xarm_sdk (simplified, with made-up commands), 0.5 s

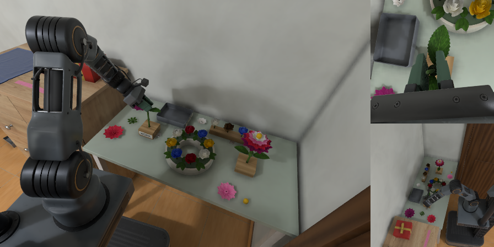R 510 -26 171, 12 -70 -71, -99 -17 0, 15. Camera -111 -340 720, 71 16 -69, 26 -96 5
arm.set_servo_cartesian([510.4, -25.8, 170.9, -179.8, -45.0, -80.4])
arm.set_gripper_position(139)

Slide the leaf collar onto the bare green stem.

arm.set_servo_cartesian([510.4, -25.7, 139.3, -179.7, -45.0, -80.4])
arm.set_gripper_position(66)
